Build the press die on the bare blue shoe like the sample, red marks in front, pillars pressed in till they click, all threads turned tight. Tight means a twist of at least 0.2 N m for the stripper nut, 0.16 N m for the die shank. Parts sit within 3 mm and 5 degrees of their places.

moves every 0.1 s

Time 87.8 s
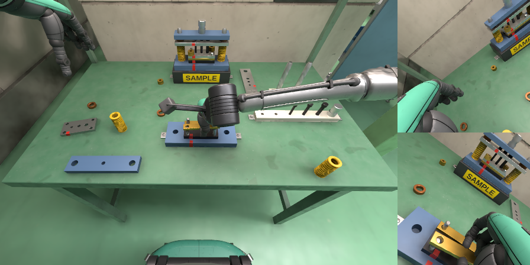C552 R502599330491600502498498600006t517531607i519560608m507545563r490543556l478542551e590530292 L429549345500600500500500400096t515512623i521394624m504394625r487393622l472396602e378529258 E500544

R499501499
R500501499
R501501499
R501501499
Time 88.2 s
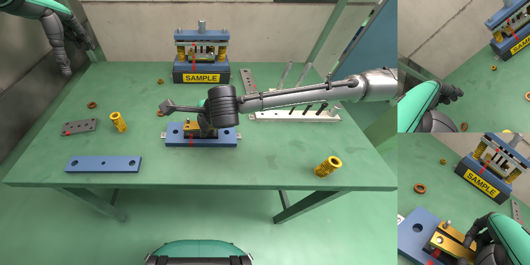C552 R502600330491600502498498600006t517531607i519560608m507545563r490543556l478542551e590531292 L429549345500600500500500400096t515512623i521394624m504394625r487393622l472396602e378529258 E500544

hold
R500501500
R500502501500500501500
R500502501500500502500
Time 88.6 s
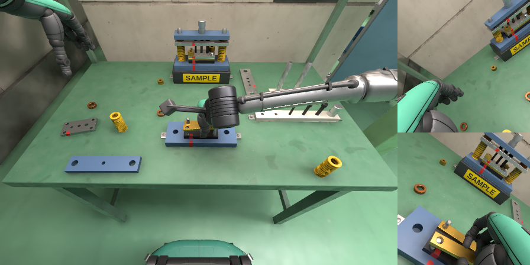C552 R502600330490599502498498600006t517531606i519560608m507545563r490543556l478542551e590531292 L429549345500600500500500400096t515512623i521394624m504394625r487393622l472396602e378529258 E500544

R500503500500500502500
R500504500
R500504500
R500500500
hold
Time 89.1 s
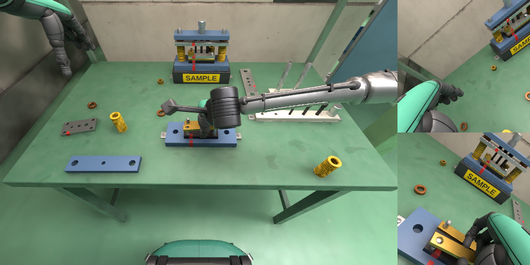C552 R502600330489599502498498600006t516531606i519560608m507545563r490543556l478542551e591532292 L429549345500600500500500400096t515512623i521394624m504394625r487393622l472396602e378529258 E500544

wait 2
R500500500
hold
R499500500
R499499500500501500500
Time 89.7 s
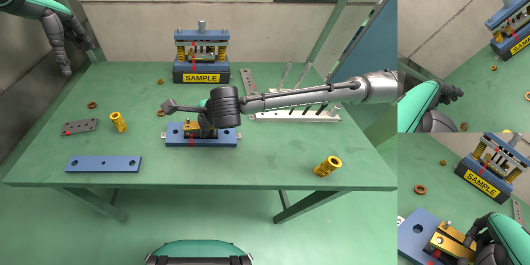C552 R501600330489599502498498600006t516531606i519560608m507545563r490543556l478542551e590532292 L429549345500600500500500400096t515512623i521394624m504394625r487393622l472396602e378529258 E500544

R499499500501502500500
R499499500501502499500
R499498500501502499500
R500498500501503499500t501503497
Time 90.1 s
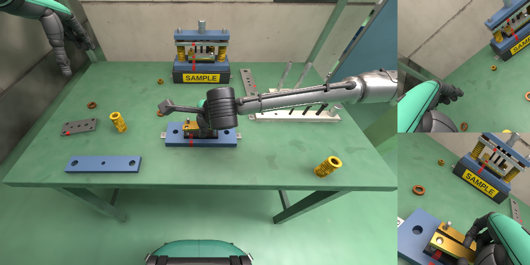C552 R501600330490599503500497600006t516531607i519560608m507545563r490543556l478542551e589532292 L429549345500600500500500400096t515512623i521394624m504394625r487393622l472396602e378529258 E500544

R500498500
hold
R500500500
R500501500
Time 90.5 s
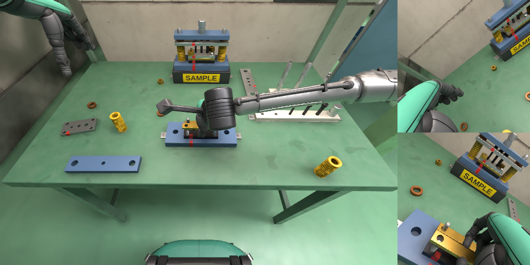C552 R501599330490599504503496600007t518531607i519560608m507545563r490543556l478542551e588532293 L429549345500600500500500400096t515512623i521394624m504394625r487393622l472396602e378529258 E500544

R500501499
R500501499
R501501499
hold
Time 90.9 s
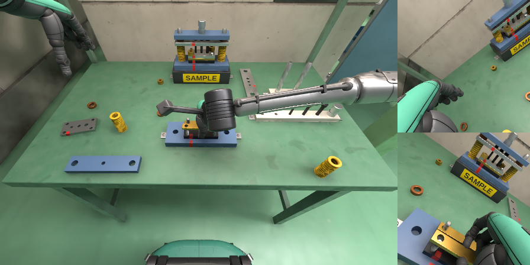C552 R501600330490599504502496600007t518531606i519560608m507545563r490543556l478542551e589532293 L429549345500600500500500400096t515512623i521394624m504394625r487393622l472396602e378529258 E500544

R500501500
R499501501
hold
R499501499500501501500
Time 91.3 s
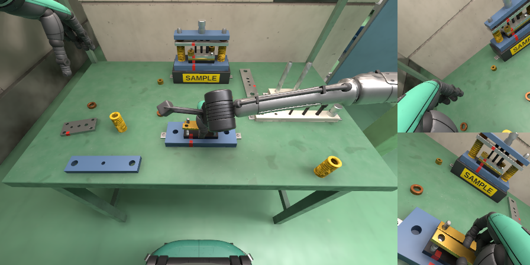C552 R501601330490599504502496600007t518531606i519560608m507545563r490543556l478542551e588532293 L429549345500600500500500400096t515512623i521394624m504394625r487393622l472396602e378529258 E500544

R499502499500501502500
R499502499500500502500
R499502500
hold
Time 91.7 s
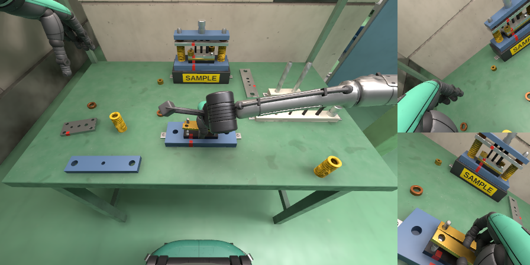C552 R501601330488599504503496600007t517531606i519560608m507545563r490543556l478542551e589533292 L429549345500600500500500400096t515512623i521394624m504394625r487393622l472396602e378529258 E500544

hold
hold
R499501499500500499500
R499500499500499498500
R499500499500499497500
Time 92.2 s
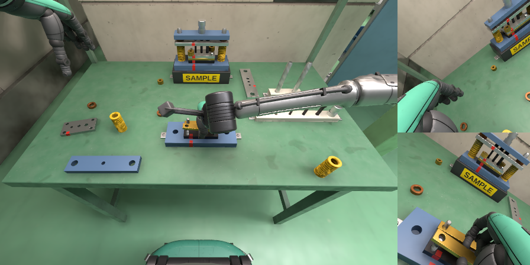C552 R501601330490599504503496600007t518531606i519560608m507545563r490543556l478542551e589533292 L429549345500600500500500400096t515512623i521394624m504394625r487393622l472396602e378529258 E500544

R499499499500499497500
R499499499500499497500
R499498500500499497500
R500498500
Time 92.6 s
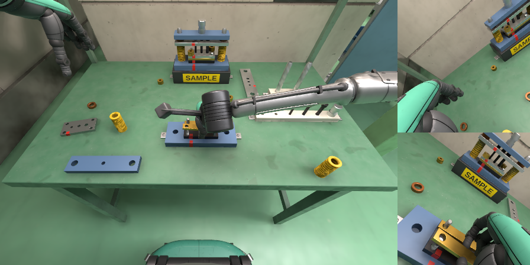C552 R501601330494600504501496600007t518531606i519560608m507545563r490543556l478542551e587532293 L429549345500600500500500400096t515512623i521394624m504394625r487393622l472396602e378529258 E500544

R500498500500499498500
R500498499500499497500
R500498499500499496500
hold
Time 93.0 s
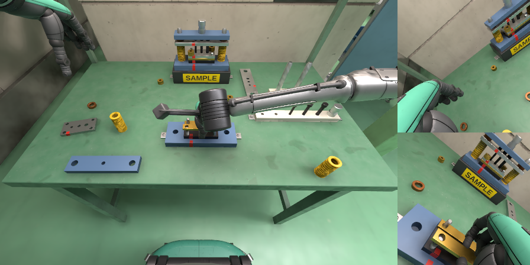C552 R502600330497600504500496600007t518531606i519560608m507545563r490543556l478542551e586531294 L429549345500600500500500400096t515512623i521394624m504394625r487393622l472396602e378529258 E500544

R500498500501500497500
R500498500501499497500
R500498499500499497500
R500499499
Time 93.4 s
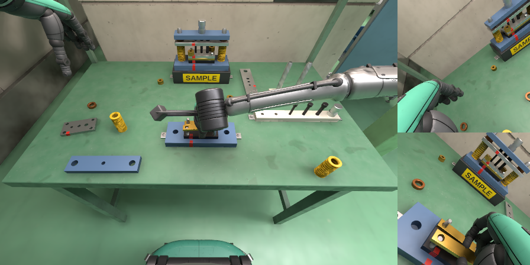C552 R502600330501600505499495600007t518531606i519560608m507545563r490543556l478542551e585531294 L429549345500600500500500400096t515512623i521394624m504394625r487393622l472396602e378529258 E500544

R499500500
R499501500
R500501499
hold
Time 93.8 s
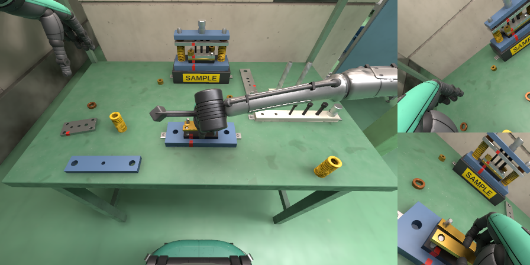C552 R502600330502600505499495600007t518531606i519560608m507545563r490543556l478542551e584531295 L429549345500600500500500400096t515512623i521394624m504394625r487393622l472396602e378529258 E500544

R501501500
hold
R500501501
R499500500
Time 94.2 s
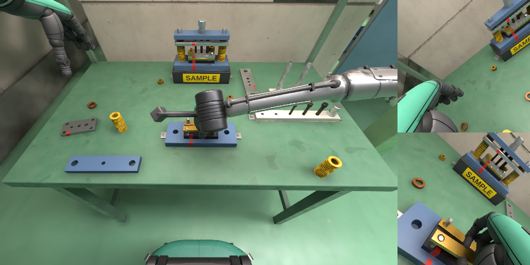C552 R502601330502600505499495600007t518531606i519560608m507545563r490543556l478542551e584531294 L429549345500600500500500400096t515512623i521394624m504394625r487393622l472396602e378529258 E500544

R498500499
R499501499500500501500e499498500
R500501499500500502500
R500502499500500502500
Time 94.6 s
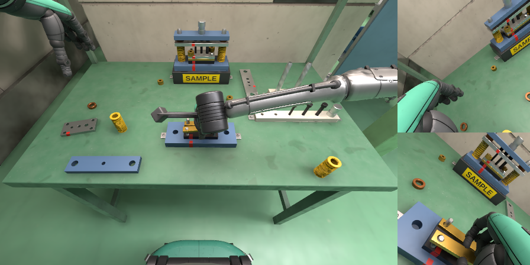C552 R502601330500600505499495600007t517531606i519560608m507545563r490543556l478542551e585531295 L429549345500600500500500400096t515512623i521394624m504394625r487393622l472396602e378529258 E500544

hold
R500502500
hold
hold
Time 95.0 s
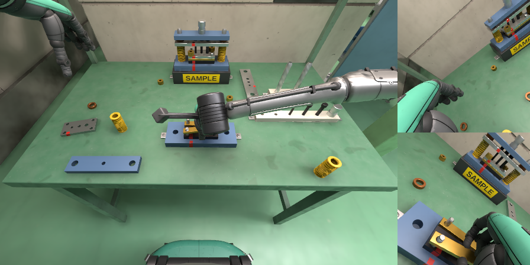C552 R502602330500600505499495600007t517531606i519560608m507545563r490543556l478542551e585531294 L429549345500600500500500400096t515512623i521394624m504394625r487393622l472396602e378529258 E500544

hold
R500499500500500501500
R500498500500500502500
R500497500500500503500
R500496500501501503500t499503498i502490494
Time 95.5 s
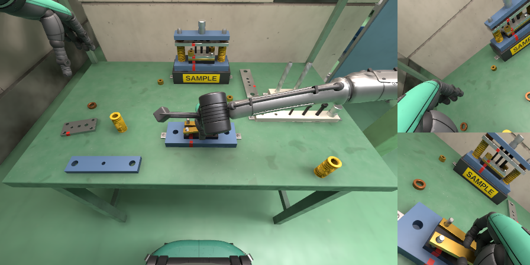C552 R502602330498600504499496600007t517531606i519560608m507545563r490543556l478542551e586532294 L429550345500600500500500400096t515512623i521394624m504394625r487393622l472396602e378529258 E500544

R500495500501501502500
R500495500501500502500
R501495500500500503500
R501496499500501503500
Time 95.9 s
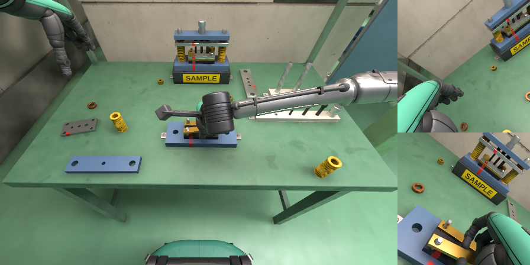C552 R502601330493600505500495600006t517531607i520559608m507545563r490543556l478542551e588532293 L429549345500600500500500400096t515512623i521394624m504394625r487393622l472396602e378529258 E500544

R501496499500501503500
R501495500
R500496500500500502500
R500499499t501508496i500493499
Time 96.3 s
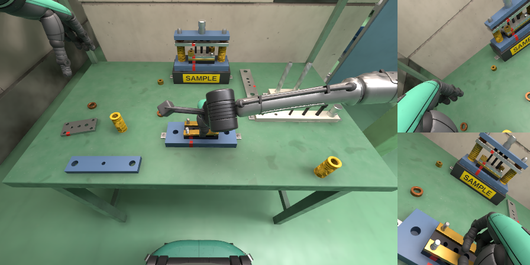C552 R501599330490599505501495600000t517534605i521551602m507545563r490543556l478542551e589532292 L429549345500600500500500400096t515512623i521394624m504394625r487393622l472396602e378529258 E500544

hold
R501502499t501501502i499504505m499498512r500497510l501497509
Rt500502503i499502504
Rt500503502
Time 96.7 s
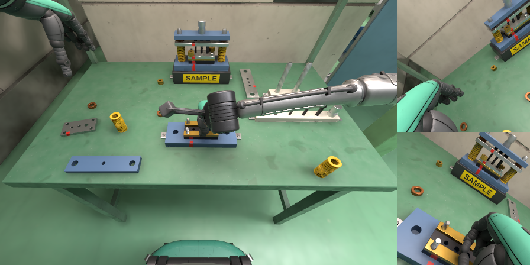C552 R502600330490599505501495600000t518537606i519552607m506543572r490540563l479539558e590532292 L429550345500600500500500400096t515512623i521394624m504394625r487393622l472396602e378529258 E500544

Rt500505501
Rt500503500
Rt501503498i501495497m500501499l500501499 Li501500500r500507501l500501501
Rt501506496i502492495m500500497r500500497l501500497 Li502500500m501500500r500533498l502518507
